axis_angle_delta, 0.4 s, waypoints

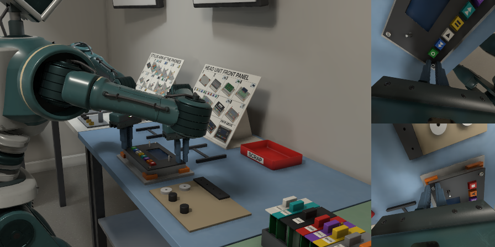R 430 -198 53, 0 0 -100, -96 29 0, 13. L 365 30 53, 0 0 -100, -97 -23 0, 13. Base. Camera -311 -1129 507, 61 75 -27, 78 -63 0

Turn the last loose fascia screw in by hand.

right position: 0.0 0.0 0.0; rotation: 0.00 0.00 1.00 29.7
left position: 0.0 0.1 0.8; rotation: 0.00 0.00 1.00 29.7
base: 0.0 0.0 0.0
